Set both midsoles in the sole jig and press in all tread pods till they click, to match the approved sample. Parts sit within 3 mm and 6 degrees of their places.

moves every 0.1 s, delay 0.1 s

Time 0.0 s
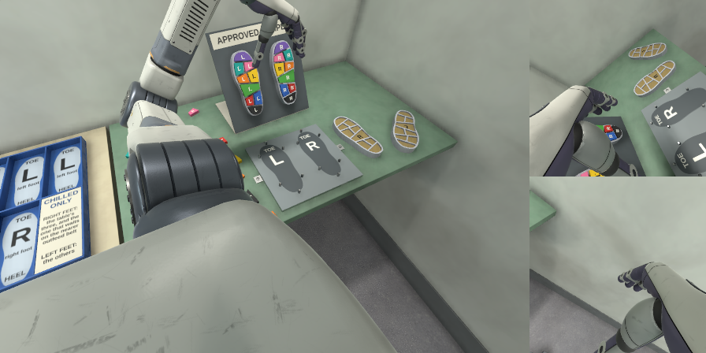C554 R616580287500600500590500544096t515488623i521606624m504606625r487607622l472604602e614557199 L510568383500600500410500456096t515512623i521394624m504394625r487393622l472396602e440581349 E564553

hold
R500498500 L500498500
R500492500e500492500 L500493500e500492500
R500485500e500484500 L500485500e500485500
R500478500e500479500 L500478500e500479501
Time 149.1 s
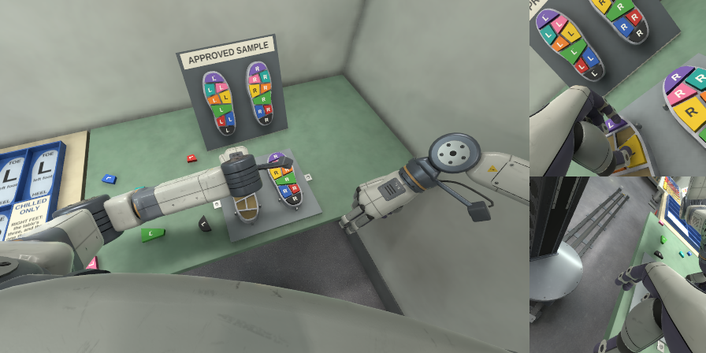C558 R562632299499600500406499466086t515496624i524598626m506598626r490540566l478539560e637569253 L486645342498599512527513404021t513478623i515426625m507457574r491460566l479461559e414614292 E510557

L498505502t504505502
L496493503501501502500t503503502i500502500
L491487506501508501500t501503501i500501500
L482487509500517500500
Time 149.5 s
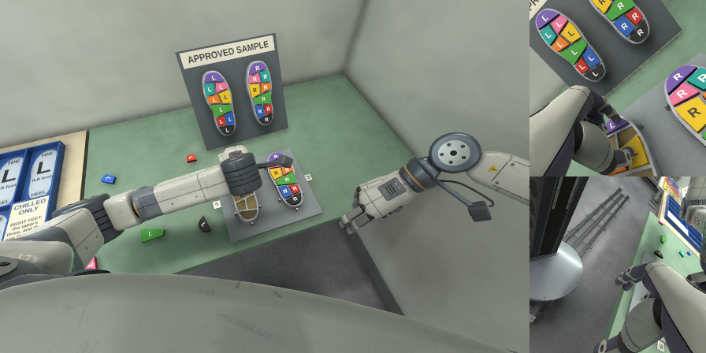C558 R562631298499600500406499466086t515496624i524598626m506598626r490540566l478539560e637569251 L485643342497599512525512404024t516481625i515427626m507457574r491460566l479461559e411612290 E510557

L468492514498529500500t499499500i500499500e440460492
L457496519496538500500e428444485
L452498522496542500500e434437481
L454499522496541500500e450440483
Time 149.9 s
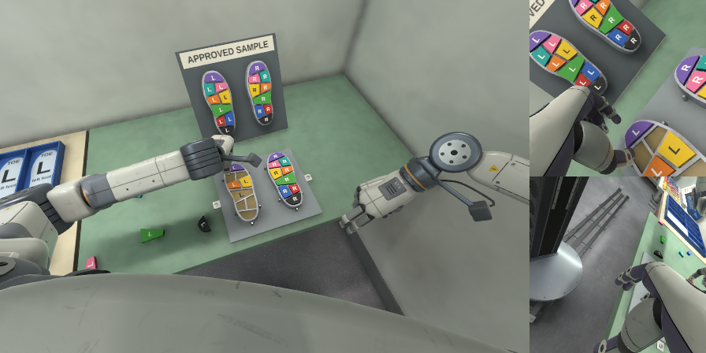C558 R562631299499600500406499467086t515496624i524598626m506598626r490540566l478539560e637569251 L471640349500600508480508402024t516480625i515427626m507457574r491460566l479461559e386592286 E510557

L460498519497535500500e468449491
L467498517498530500500
L470499516498527500500
L470501516498526501500
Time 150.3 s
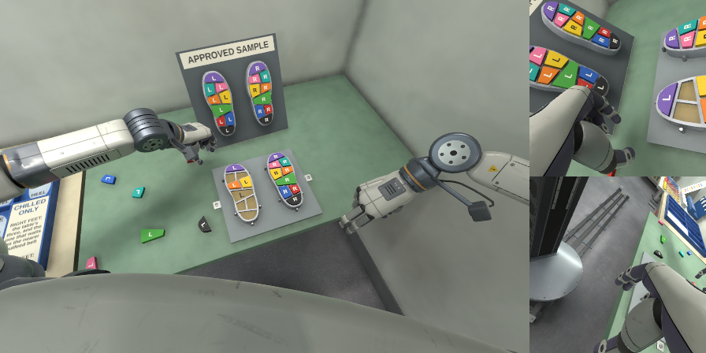C558 R562631299499600500406499467086t515496624i524598626m506598626r490540566l478539560e637569252 L455640356502600503435503424024t516480625i515426626m507457574r491460566l479461559e376576284 E510557

L470503515498527502500
L473505513499525501500
L482506509499520500500
L491507504499514501500
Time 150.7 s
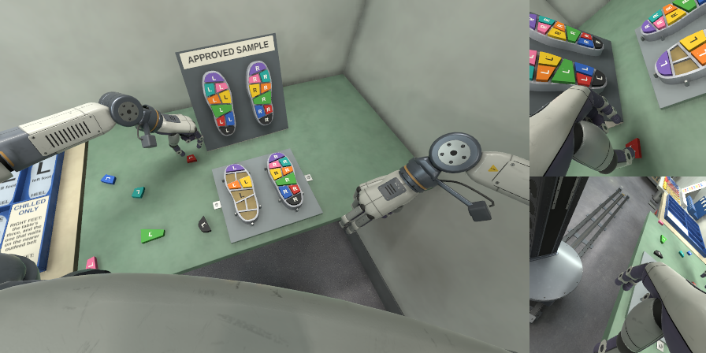C558 R562631299499600500406499466086t515496624i524598626m506598626r490540566l478539560e637569251 L442642362501600500413501451024t516480625i515426626m507457574r491460566l479461559e378575286 E510557

L497504502500507501500
hold
hold
L500511499
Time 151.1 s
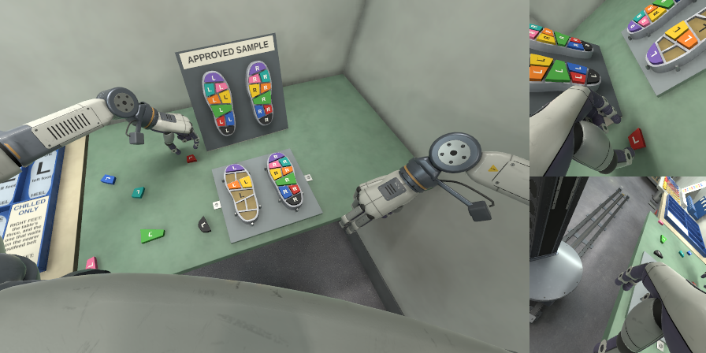C558 R562631299499600500406499466086t515496624i524598626m506598626r490540566l478539560e637569251 L441643363500600500409500459024t516480625i515426626m507457574r491460566l479461559e379576287 E510557

L500522499500499500500
L500524500
L499520500
L500514500
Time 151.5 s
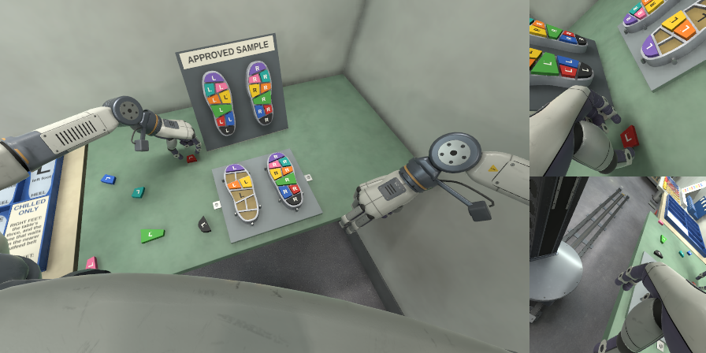C558 R562631299499600500406499467086t515496624i524598626m506598626r490540566l478539560e637569251 L441651363500600500409500459024t516480625i515426626m507457574r491460566l479461559e380580287 E510557

L500509499t500492499i500506500
L500504500t499487499i500512500
Lt499491500i500510500
Lt500495499i500505499r500500499
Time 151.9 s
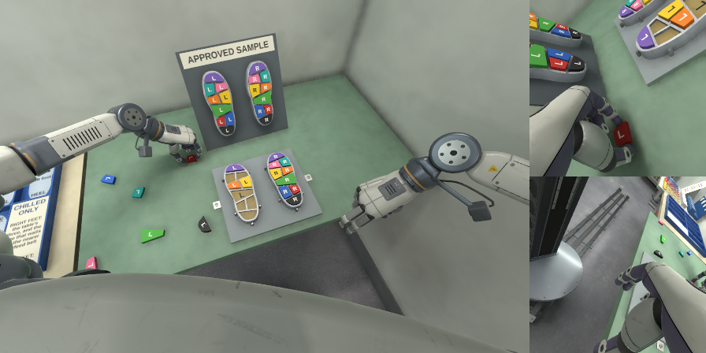C558 R562631299499600500406499466086t515496624i524598626m506598626r490540566l478539560e637569251 L441654362500600500409500459015t515474624i515432626m507457574r491460566l479461559e381581287 E510557

Lt501492497i501507497m500500497r500500497l500500498
Lt502488496i502510496
L500499500t501489497m500500497r500500497l501500497
L500492500t501489498i502511498m500500497r500500497
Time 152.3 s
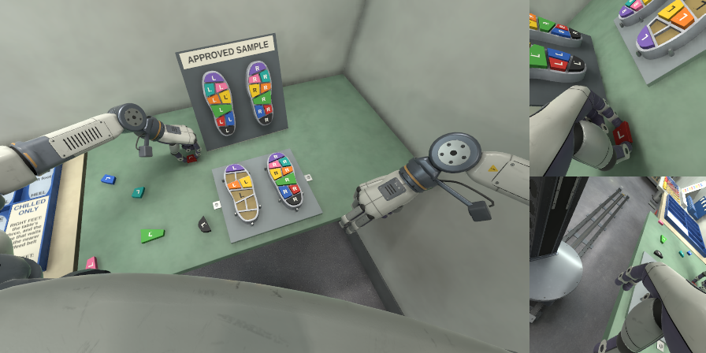C558 R562631299499600500406499466086t515496624i524598626m506598626r490540566l478539560e637569251 L441654362500600500409500459011t515471624i515434625m507457572r491460564l478460558e381581287 E510557

L500484500500499500500m500500497l501499498
L502477498500493500500m500500497r500500497l500500498
L506475493500486500500i501511497m500500497l500500498
L514479485500480500500m500500497r499500497l500500498
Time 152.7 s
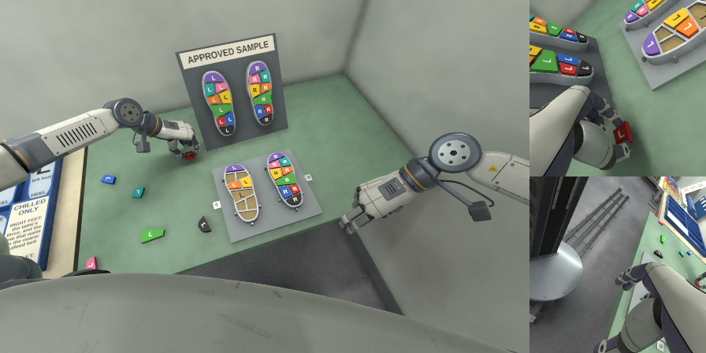C558 R562631299499600500406499466086t515496624i524598626m506598626r490540566l478539560e637569251 L441648362500600500411500455011t515471624i516434626m507457568r491460561l479460555e379578286 E510557

L522483477500477500500
L527486473499475500500t501489497m500500497r500499498l500499498e494500489
L529492471499474500500e500515490
L531498469500472500500e506529491
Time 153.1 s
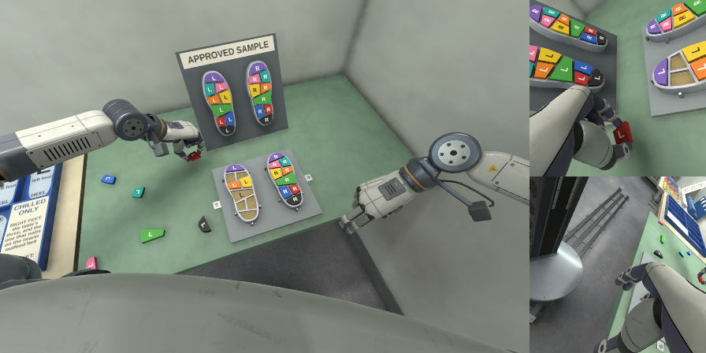C558 R562631299499600500406499466086t515496624i524598626m506598626r490540566l478539560e637569251 L449640354499600500429499429011t515471624i515434625m507457565r490460558l479460553e375574281 E510557

L533500467500470500500m500499499r499499499l500499499e513536497
L538500462500466500500
L540499460501464500500
L542500459501463500500m500499500r500498499
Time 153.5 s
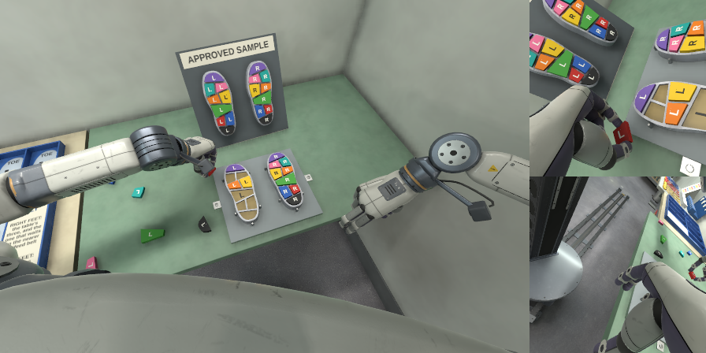C558 R562631299499600500406499466086t515496624i524598626m506598626r490540566l478539560e637569251 L464640339500600499466499406011t515471624i515434625m507456563r490459557l478458551e380588280 E510557

L540502461500464500500
L537505463499467501500
L529506470499475501500
L519507483499485501500
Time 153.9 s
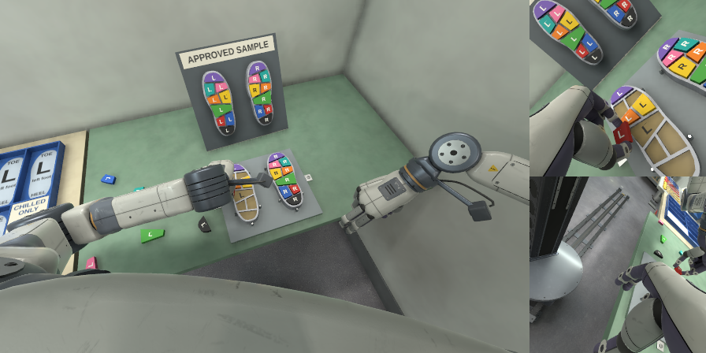C558 R562631299499600500406499466086t515496624i524598626m506598626r490540566l478539560e637569251 L480640322501600500518500402012t515471624i515434625m507455563r490457556l478458551e404613283 E510557

L513507492500492500500e536534467
L504507496500495501500e536540445
L498506496e523525459
hold
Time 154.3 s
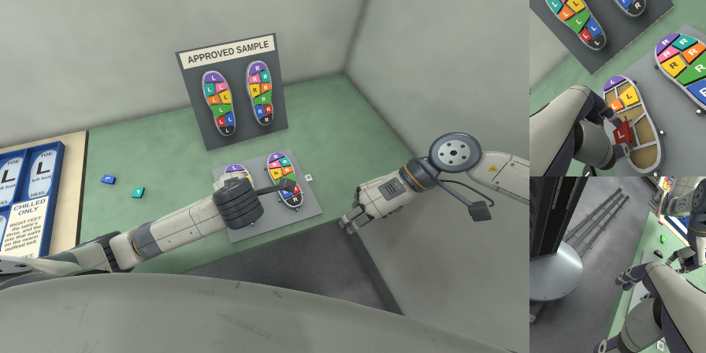C558 R562631299499600500406499466086t515496624i524598626m506598626r490540566l478539560e637569251 L486643317501600500534500406012t515471624i515434625m507455563r490457556l478458551e422629268 E510557

hold
hold
L500500500
L500500499500500500500
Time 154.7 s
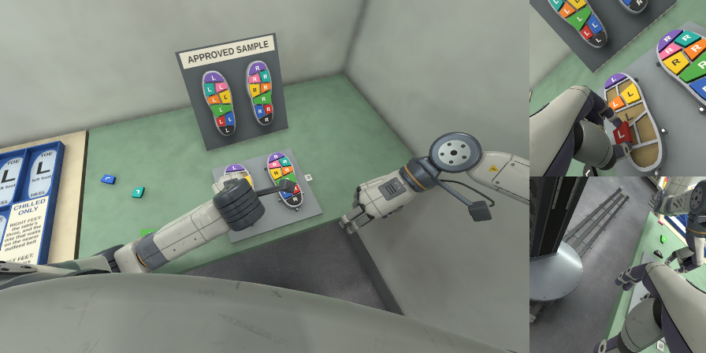C558 R562631298499600500406499467086t515496624i524598626m506598626r490540566l478539560e637569251 L485643317500600500534500406012t515471624i515434625m507455563r490457556l478458551e422629268 E510557

L501503499
L501507500
L501508500500501500500
L500507500
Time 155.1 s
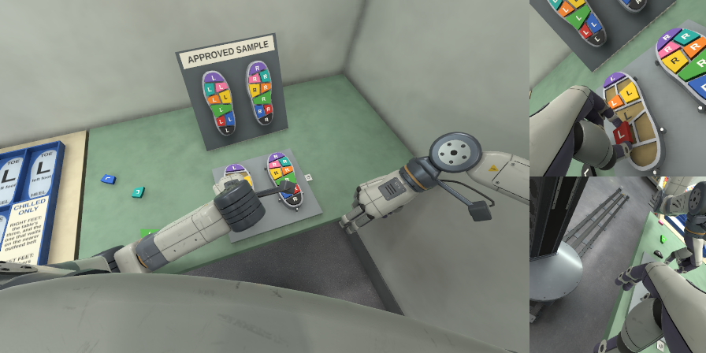C558 R562631299499600500406499467086t515496624i524598626m506598626r490540566l478539560e637569251 L486645317500600500534500406012t515471624i515434625m507455563r490457556l478458551e422629267 E510557

L500505500
L500503500t500491498i501509498
L500502500t500497499i500503499
Lt500501500i500499500
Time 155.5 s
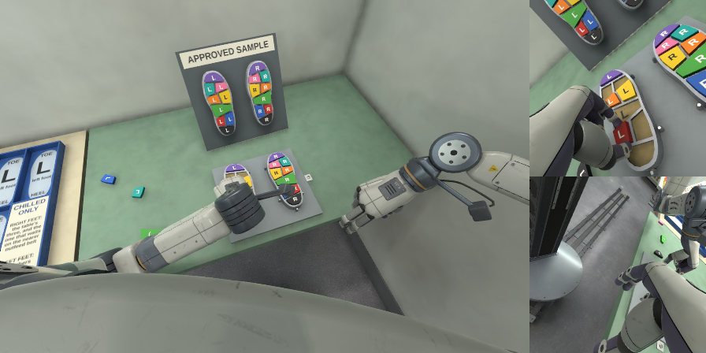C558 R562631299499600500406499466086t515496624i524598626m506598626r490540566l478539560e637569251 L486647317500600500533500406012t515471624i515434625m507455563r490457556l478458551e421629266 E510557

Lt500503500i500497500
Lt500503500i500497500
hold
Lt500502500m500501503r500501502l500501502
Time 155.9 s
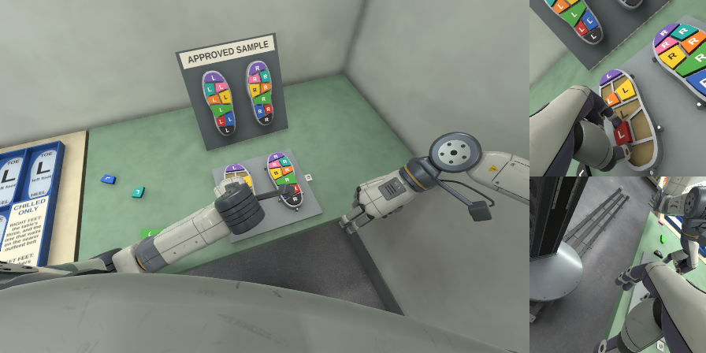C558 R562631299499600500406499466086t515496624i524598626m506598626r490540566l478539560e637569251 L486647317500600500533500406017t515475624i515431625m507455563r490457556l478458551e421629266 E510557

Lm500501506r500501504l501502503
L500499500r500503505l501502505
L500494500m499500506r500501506l500500504
L500488500m500500502l500500502
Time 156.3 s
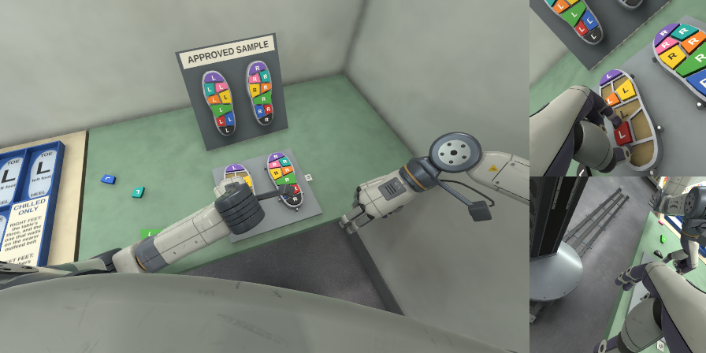C558 R562631299499600500406499466086t515496624i524598626m506598626r490540566l478539560e637569251 L486646317500600500533500406018t515476624i515430625m507456568r490459560l479460555e421629267 E510557

L498489503504500501500m500500502r500499504l500500502
L496493508508500503500m500500502r500500502
L494498510510500504500r500500502l500500502
L493502510509500504500m500500502
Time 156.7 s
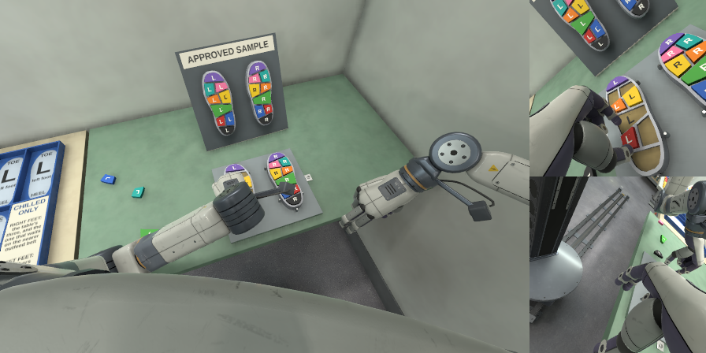C558 R562631299499600500406499466086t515496624i524598626m506598626r490540566l478539560e637569251 L484642319498600508533508406018t515476624i515430625m506456571r490459565l478460558e420628268 E510557

L496508506506500502500m500500502
L498512503
L500514500m500500502l501501501
L499519500e495499496
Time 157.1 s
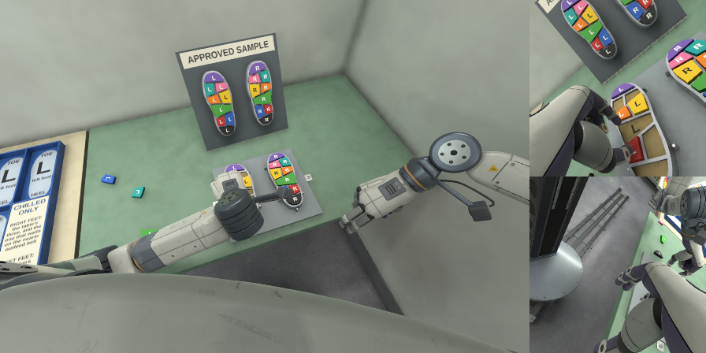C558 R562631299499600500406499467086t515496624i524598626m506598626r490540566l478539560e637569252 L483644322496599515533516407017t514475624i515430625m507456573r490459566l478460559e418628268 E510557

L499519501t501502501
L498518503t502504502
Lt502506503
Lt503507503
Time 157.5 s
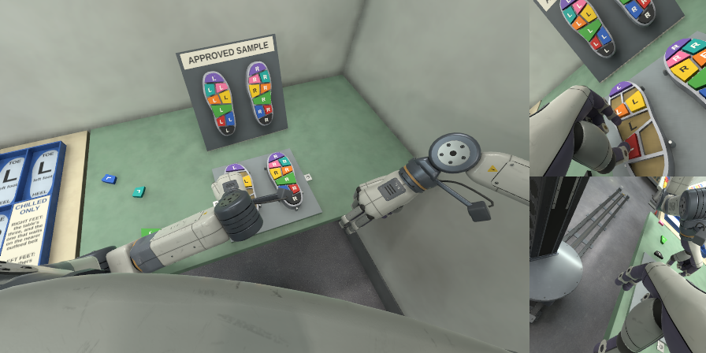C558 R562632299499600500406499466086t515496624i524598626m506598626r490540566l478539560e637569253 L483645322497599515533515407014t513472623i515430625m507456574r490459566l479461560e417628269 E510557

L497516503t503508503
L497505503t504509503
L496493503t504515503i500496500
L489487500t503518502i500494500
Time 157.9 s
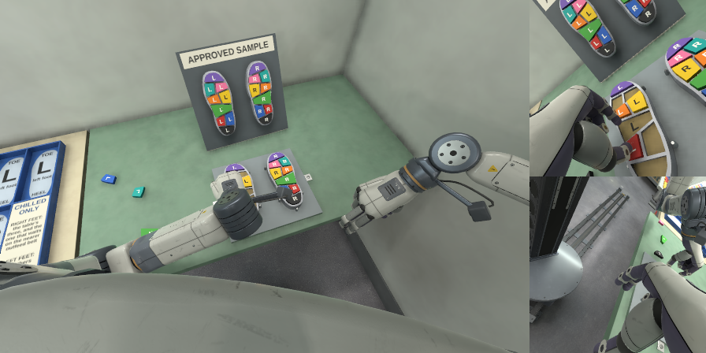C558 R562631298499600500406499466086t515496624i524598626m506598626r490540566l478539560e637569251 L483644321496599514533514407021t516479625i515429626m507456574r490459566l479461560e418627268 E510557

L477485494500499501500t500511500
L459491494498499500500t498500499e459483490
L444496500497500499500t498495499e442471484
L436499510497500499500t498495499e435461482
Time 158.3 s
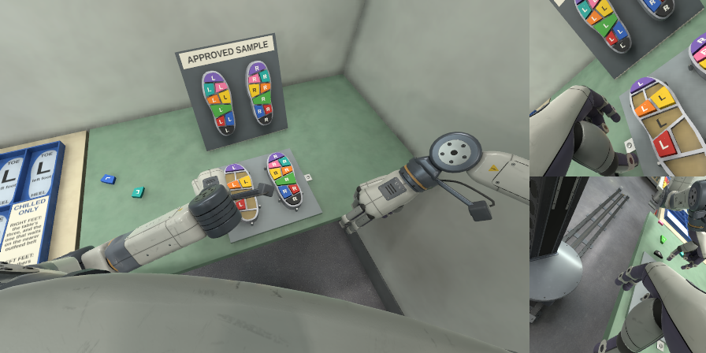C558 R562631299499600500406499467086t515496624i524598626m506598626r490540566l478539560e637569252 L466640321496599512534512407031t516486625i515424626m507456575r490459566l479461560e402621264 E510557

L436500515497500499500t499497499e437453482
L436500511498499499500e440443480
L437500504498499499500e442431479
L448499497
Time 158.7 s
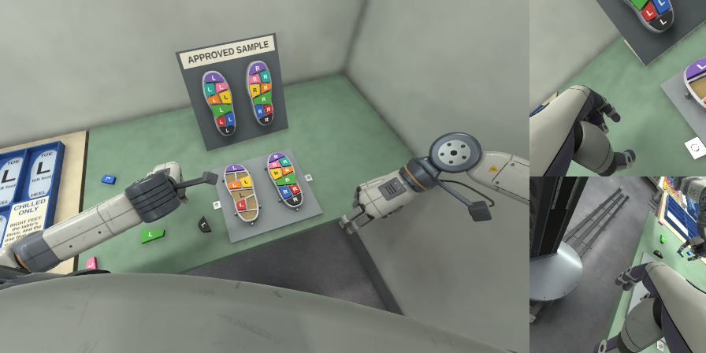C558 R562631299499600500406499467086t515496624i524598626m506598626r490540566l478539560e637569251 L439640324497600508534508406028t515483624i515424626m507456575r490459566l479461560e376596256 E510557

L461499494499500500500
L468500493
L469500493
L475500492499500500500e492410535
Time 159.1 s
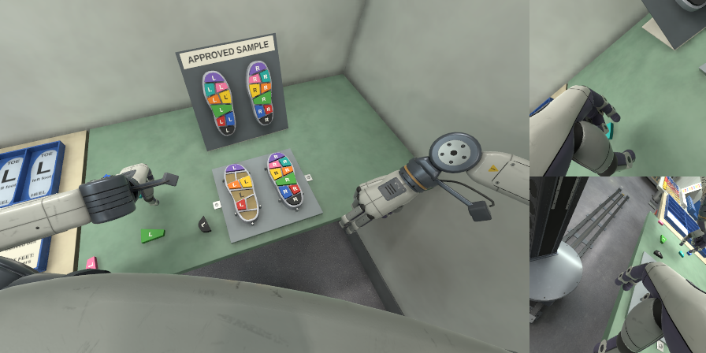C558 R562631299499600500406499467086t515496624i524598626m506598626r490540566l478539560e637569251 L424639322498600507535507406028t515483624i515424626m507456575r490459566l479461560e365567255 E510557

L481501491e505413547
L481500491e511432535
L482500490499500500500
L481499490
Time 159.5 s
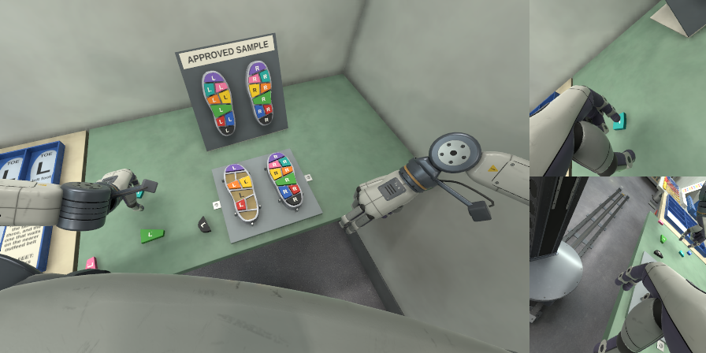C558 R562632298499600500406499466086t515496624i524598626m506598626r490540566l478539560e637569251 L417640318498600506534506406028t515483624i515424626m507456575r490459566l479461560e366542268 E510557

L481499489499499500500
L477500485
L466500472498500500500
L459500459e512462496
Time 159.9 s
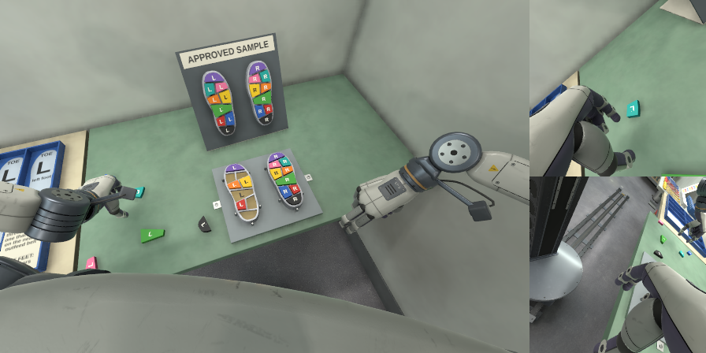C558 R562631298499600500406499466086t515496624i524598626m506598626r490540566l478539560e637569251 L406640310498600504534505406028t515483624i515424626m507456575r490459566l479461560e372524270 E510557

L459500449498500499500e510470493
L467502445497499499500e505483491
L479505446497499499500e499496491
L491507453e495506495
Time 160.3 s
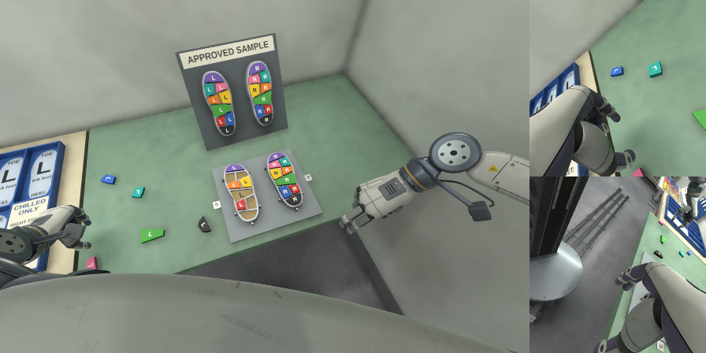C558 R562631299499600500406499467086t515496624i524598626m506598626r490540566l478539560e637569251 L392640288500600501535501406028t515483624i515424626m507456575r490459566l479461560e374516267 E510557

L500508468498500500500e494511499
L504507482
hold
L501501498
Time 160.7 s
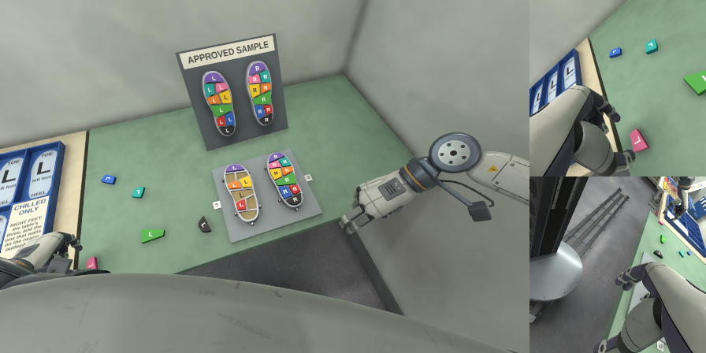C558 R562632299499600500406499467086t515496624i524598626m506598626r490540566l478539560e637569251 L392643279500600500535500406028t515483624i515424626m507456575r490459566l479461560e372520267 E510557

hold
hold
L500512501500501500500
L500522502
L500524501
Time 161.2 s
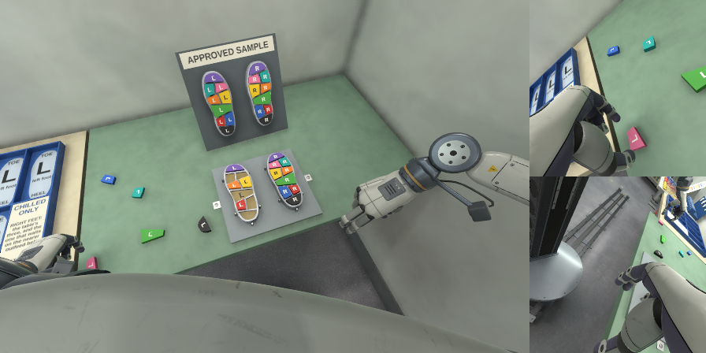C558 R562632299499600500406499466086t515496624i524598626m506598626r490540566l478539560e637569251 L392647279500600500534500406028t515483624i515424626m507456575r490459566l479461560e369525266 E510557

L499519501
L500514500
L501509500t500495500i500506500
L501505500t500488500i500512500
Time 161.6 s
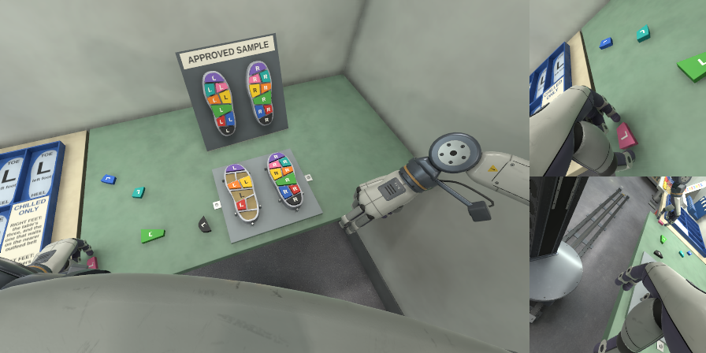C558 R562632299499600500406499466086t515496624i524598626m506598626r490540566l478539560e637569251 L392654279500600500534500406027t515482624i515425626m507456575r490459566l479461560e367532264 E510557

Li500512500
Lt500494500i500506500
Lt501498499i501504499m500500499
Lt501494498i502508497m500500497r500500498l500500498
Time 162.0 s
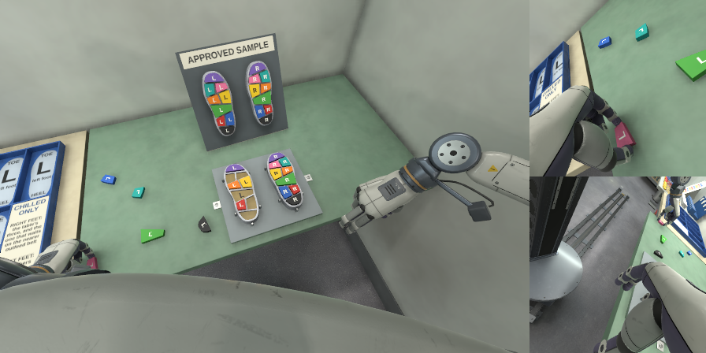C558 R562632299499600500406499467086t515496624i524598626m506598626r490540566l478539560e637569251 L393654279500600500534500406018t515477625i515431626m507456574r490459566l479461560e367533264 E510557

Lt501489497i502513496r500500497
Li501511497m500500497l501500497
Lt501488498m500500497r500500497
Lm500500497r500500497l501499497e499499496
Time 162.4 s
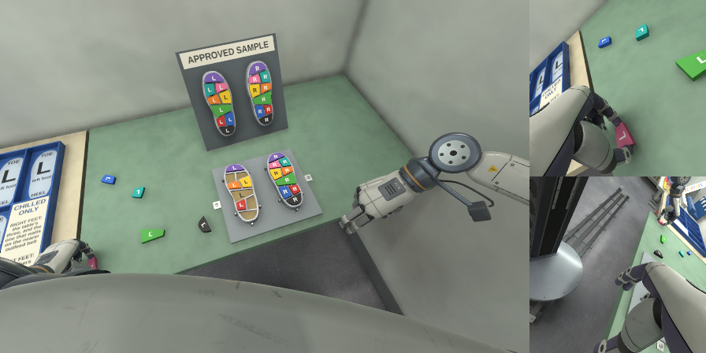C558 R562632299499600500406499467086t515496624i524598626m506598626r490540566l478539560e637569251 L393654279500600500534500406017t515477624i515433625m507456571r490459563l479461557e367533264 E510557

Lm500500497e498500490
Lm500500497r500500497l500500498e497499487
Lm500500497l500500498e497499486
Le497500487
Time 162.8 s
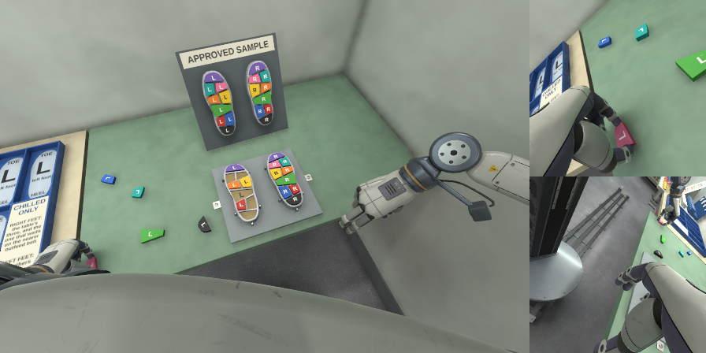C558 R562631299499600500406499466086t515496624i524598626m506598626r490540566l478539560e637569251 L392654279500600500534500406017t515476624i515433625m507456567r490459560l479460554e366532260 E510557

Lm500500497r500499497l500499498e497499487
Le498501487
Le498500486
Lm500499498r499499499l500499499e498500486
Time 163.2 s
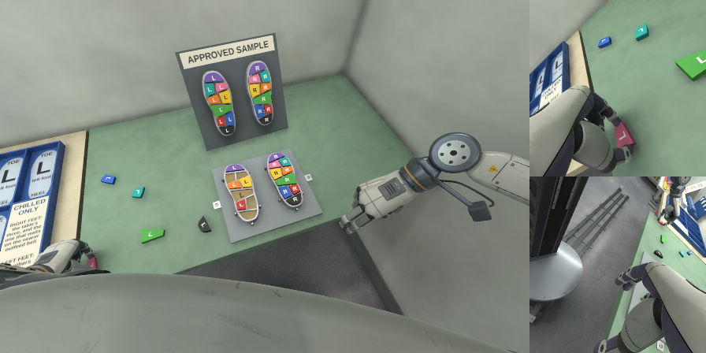C558 R562631299499600500406499466086t515496624i524598626m506598626r490540566l478539560e637569251 L393654279500600500534500406017t515476624i515433625m507456564r490459557l479460552e365533253 E510557

Le498500486
Le498500486
Le499502487
L499499500e499500486
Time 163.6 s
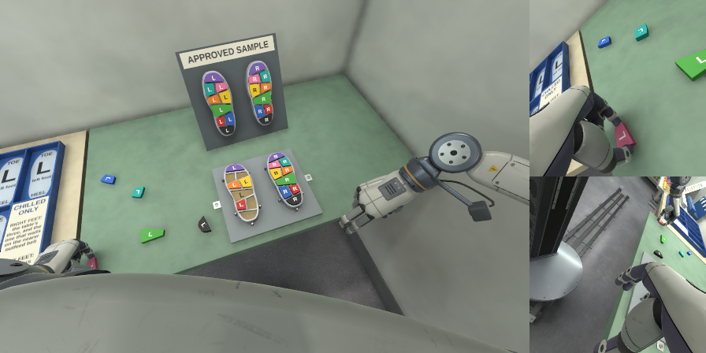C558 R562631299499600500406499467086t515496624i524598626m506598626r490540566l478539560e637569251 L393654279500600500534500406017t515476624i515433625m507455562r490458556l478459551e364533249 E510557

L499492500e501492486
L500483501500501499500
L500476505500505499500
L502473513500511500500
